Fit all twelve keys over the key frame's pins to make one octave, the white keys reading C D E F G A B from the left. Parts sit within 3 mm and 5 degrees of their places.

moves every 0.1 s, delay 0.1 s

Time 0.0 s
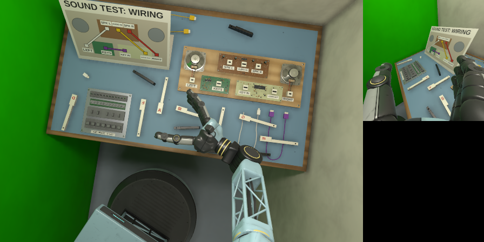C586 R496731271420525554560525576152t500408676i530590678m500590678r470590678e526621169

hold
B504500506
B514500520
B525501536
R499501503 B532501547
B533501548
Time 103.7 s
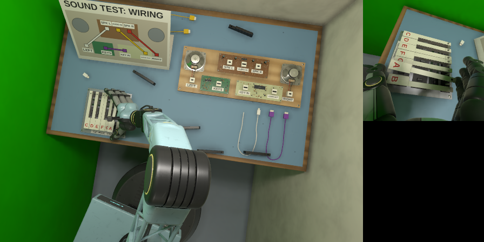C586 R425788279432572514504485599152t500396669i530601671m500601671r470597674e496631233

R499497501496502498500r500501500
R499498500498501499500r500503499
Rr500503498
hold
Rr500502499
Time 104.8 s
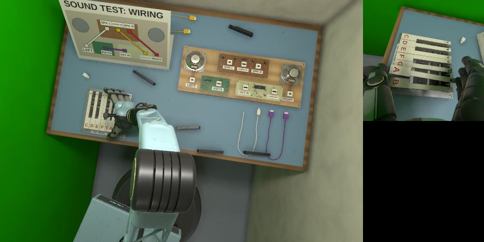C586 R424787279434575512507490599152t500400672i530598674m500598674r470598674e491628232

Rt500502501i500501500m500499500r500498501
R500500500t500503501i500499500m500500499r500498501
hold
R500500500500500499500t500504501i500497501m500498501r500495502
R500499500499500498500
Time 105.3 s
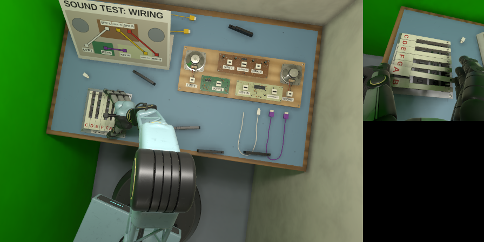C586 R424787279434575512507490599152t500404674i530594676m500593676r470596675e491628232

R500498500499499497500
R499498501499498494500
R499499501498497492500
R498500501498497491500
R499500501498497492500
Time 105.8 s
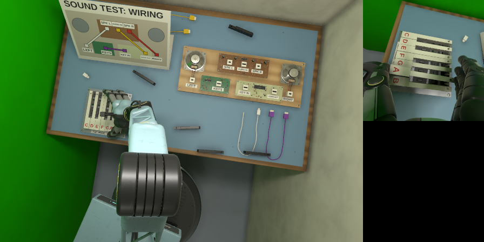C586 R424786280440580509504492600152t500405674i530592677m500591677r470596675e483625231

R499500500499498493500
R499500500499498495500
Rt500502501
Ri500501500m500501500r500497501
Rt500501501
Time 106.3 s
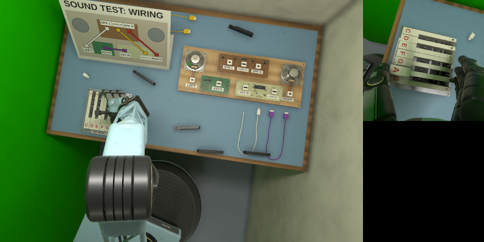C586 R423787280449586505499494600152t500405674i530592677m500591677r470595675e473622230

hold
R500500500t500503502m500499501r500497502
R501500500500501502500t500504502i500499501
R501500500501502505500
R501500500r500496502
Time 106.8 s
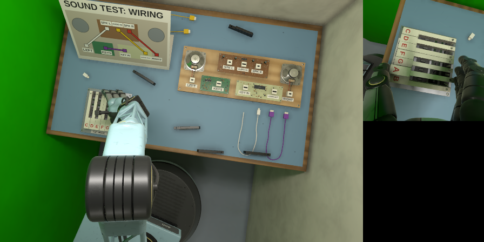C586 R424787280448585505500494600152t500405674i530593677m500592678r470596676e474622230

R501501500501500502500i500499500
R499502499502500501500
R501503499502500500500
R502503499502500500500
R499503499502500500500
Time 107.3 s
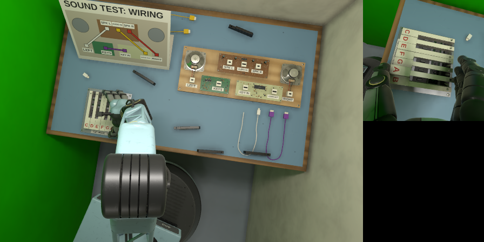C586 R424787280445583508501491600152t500405674i530591677m500591678r470596676e479624231

R500503500e507503501
R501503500e505503502
Re502501501
R499500500
hold
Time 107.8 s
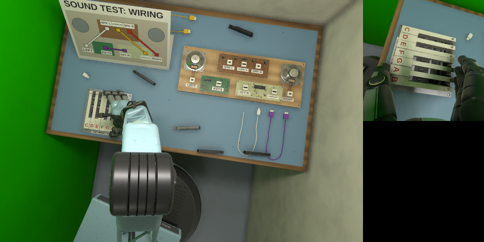C586 R424789280445583509501489599152t500405675i530592677m500591678r470596676e481625231

hold
Rt500502501r500497501
Rt500501500r500499500
Rt500499500r500501500
Ri500501500m500501500r500501500
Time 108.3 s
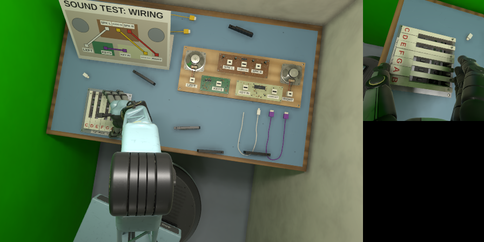C586 R424789279445583509501489599152t500405674i530592677m500591678r470596675e481625231

Rt500499499i500502499m500502499
Rt500499499i500502499m500502499r500501499
Rt500497498i500504498m500504498r500503498
Rt500493496i500507496m500508495r500506496
Rt500494496r500504497
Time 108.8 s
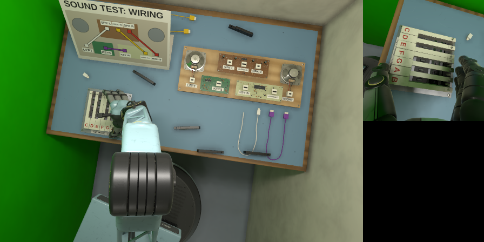C586 R424789280445583510501489599152t500403673i530594676m500594677r470598674e481625231

Rr500501498
Rr500499500
Rt500499500i500501499
hold
hold
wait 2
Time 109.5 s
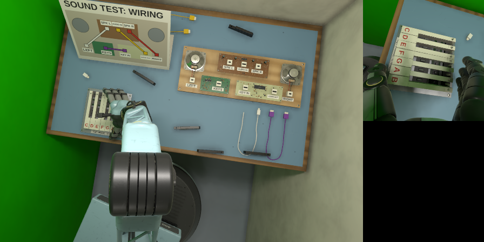C586 R424789280445583509501489599152t500397670i530600672m500601672r470601672e481625231

R500499500
R500497497502501501500
R499494495503503501500
R500491493504506502500
R500489493505508504500
R500488494505510504500
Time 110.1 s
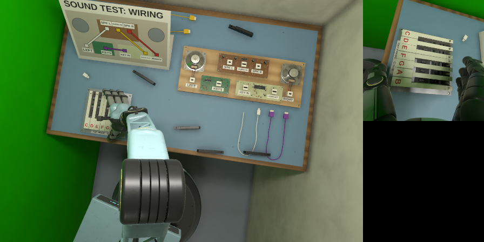C586 R423786278444581517508485599152t500397670i530600672m500601672r470601672e486624228

R499489495504510503500e505492489
R496490497503510503500e487489492
R497492502503510502500e481490494
R499493504503510502500e481492495
R500494506503508501500
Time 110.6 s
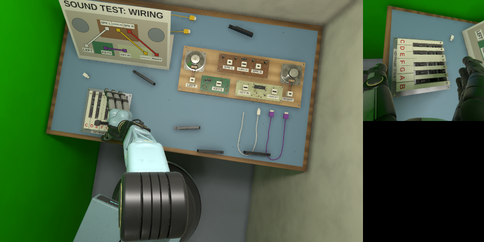C586 R422781277445577533527479594152t500397670i530600672m500601672r470601672e487620223

R500496505502506501500
R500498504502504501500
R501499501501502500500
hold
hold
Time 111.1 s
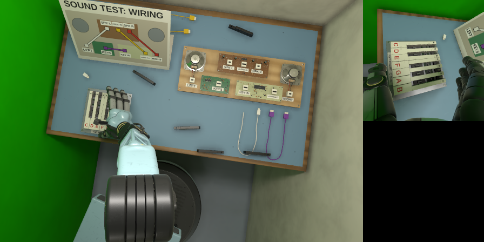C586 R422779279447575540535477591152t500397670i530600672m500601672r470601672e482618222

hold
Rt500502501i500503499m500499501r500503499
R500500500t500505503i500511494m500496503r500510495
Rt500508504i500514492m500492504r500517490
Rt500508505i500516490m500491505r500520487
hold
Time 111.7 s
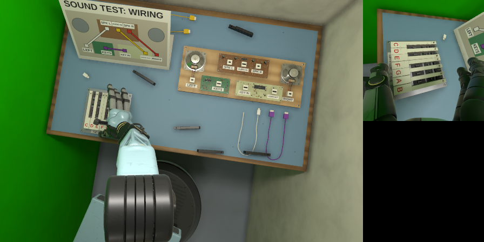C586 R422779279447575540535477591152t500402673i530612666m500595676r470614665e482617222

Rt500504502i500508494
Ri500506495r500502498
hold
Rt500502500m500498500
R501499502501502500500t500505500m500495500
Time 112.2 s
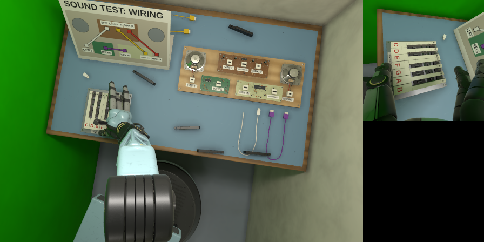C586 R422779279447575540535477591152t500408676i530624657m500591678r470624657e482617222

R502498505501504501500t500508500m500492500
R502498506502506501500t500509500m500491500
R503498508502508501500t500510499m500491499
R504498511501511503500t500501501i500498502m500497501r500498502
R507500515501514504500t500496500i500500501m500501500r500501500
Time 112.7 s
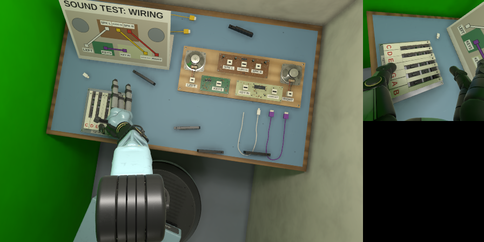C586 R424778282450573547545475586134t500420676i530625657m500577678r470624657e479617222

R509502517501516504500t500499500m500499500
R508503517501518504500t500504499
R509502517500519504500t500505499m500497499
R510501516500519503500t500502500m500498500r500499500
R510500514500519501500t500502501i500498502m500496501r500497502
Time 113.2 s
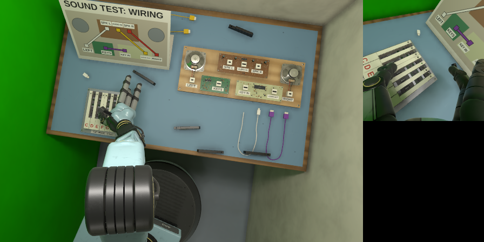C586 R429779292461569561571480567131t500421676i530623658m500575678r470624658e474619226

R509500511500520501500t500501500i500502498m500501500r500501499
R509499510499520501500t500501500i500501499m500498500
R509499510499519501500t500502500i500499501m500496500r500503498
R509499510498519501500t500501499i500501499m500501499r500505496
R509501511497519501500
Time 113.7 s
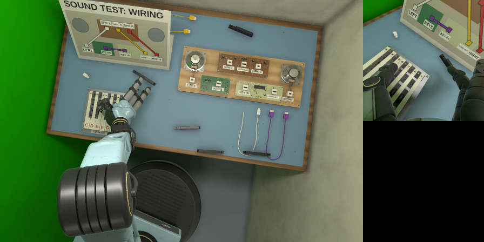C586 R434779298483569570591484539126t500422676i530623658m500572679r470621660e464619226

R509502512497519501500
R510502513496519501500t500499500i500503497m500502500e473500498
R510504512495519501500r500502498
R510504512495519502500
R512506513495519503500
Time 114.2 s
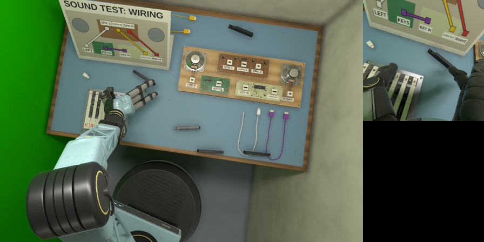C586 R440780305504574567599489506130t500422676i530622659m500576678r470623659e452619226

R513507514494518503500
R514507514494518503500r500503497
R514506515494517504500
R513506514494516504500
R513507512494515504500
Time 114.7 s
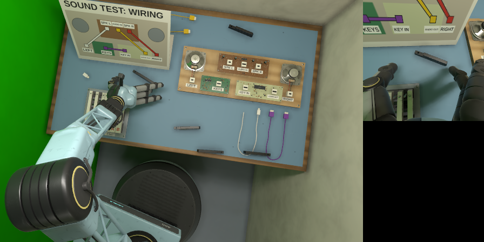C586 R448784312519582554596496473130t500422676i530622659m500576678r470623659e442621227

R510507509495512504500e465511502
R508504506497508503500e470509500
R506502504498505501500e476508499
R505501504499504501500e484506500
R505502504499504501500e491505502
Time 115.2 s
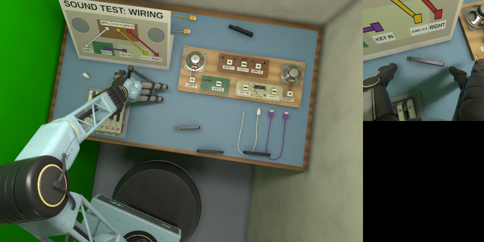C586 R453787316522586545590499457131t500422676i530622659m500576678r470622659e428626228

R505503504498505501500e497504504
R505503505498504502500
R504502506498504502500
R506500505497504502500
R504498504497503503500
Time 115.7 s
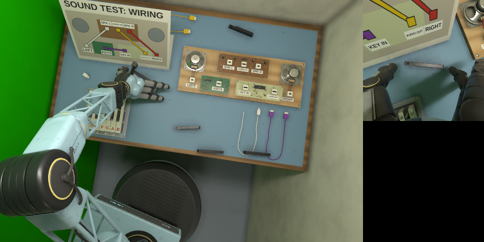C586 R455788319523588541587500450131t500422676i530622659m500576678r470622659e431627231

R502498502498502502500
R501498502498501502500
R500498503498501502500
R503498503498501501500
R501499502498501501500
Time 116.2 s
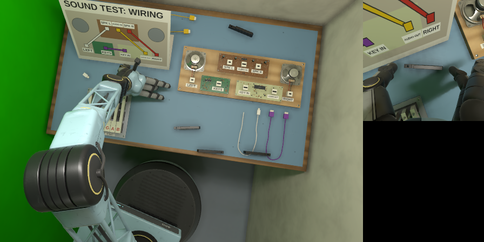C586 R456787320521591536585501447131t500422676i530622659m500576678r470622659e446626234

R500499502
R501499501
hold
hold
hold
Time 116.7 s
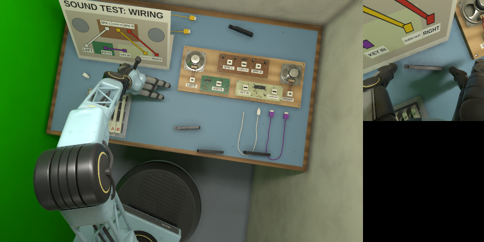C586 R456787321521591535585501447131t500422676i530622659m500576678r470622659e450626234

R502504500
R503509500
R502514500
R500515500
R500512500
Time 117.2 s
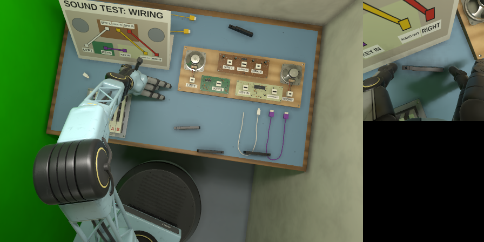C586 R457791321521591535585501447131t500422676i530622659m500576678r470622659e449628236

R500508500
R501504499
hold
hold
R500500500
Rt500502500i500502498m500498500r500502498
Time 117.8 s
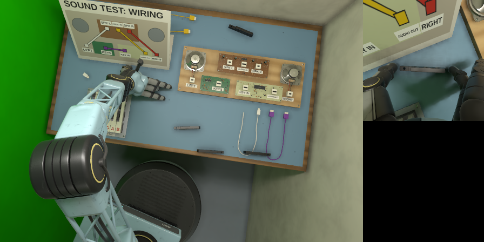C586 R457794321521591535585501447130t500422676i530622659m500576678r470622659e446631238

Rt500506500m500495500
Rt500509500m500491500
Rt500510500i500503497m500490500
Rt500500501i500502498m500497501r500502498
Ri500501499m500499501r500501499
R500499500t500500501i500500499m500497500r500499500
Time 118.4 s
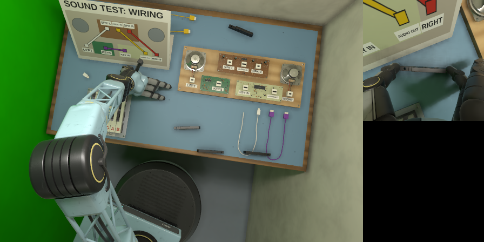C586 R457794321521591535585501447117t500428676i530621661m500569678r470621661e446631238

R500495500t500502500i500500499m500497500
R500490500i500501499m500497500r500501499
R500487499t500503499m500497500
R499487499499501500500t500503500r500504497
R493483496499504500500
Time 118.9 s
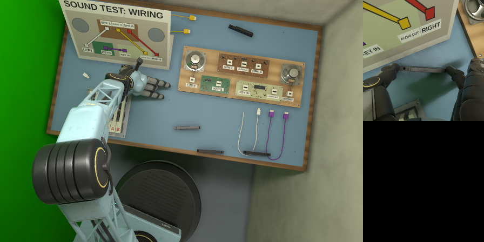C586 R457790321521591535585500447116t500428676i530616664m500567678r470616664e448629237

R486480493500508500500i500503497
R476482488500513500500
R469487485500517500500
R467494483500518500500
R466497483500519500500
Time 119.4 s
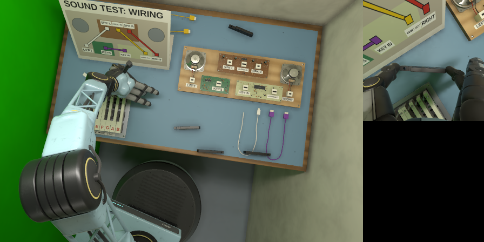C586 R446782315528591529571501429116t500428676i530614666m500567678r470619662e446624231

R466499483499519499500
R466500483499519499500
R465501483500519500500e475507499
R466501483500519500500e476507499
R466500483499519500500e478507500
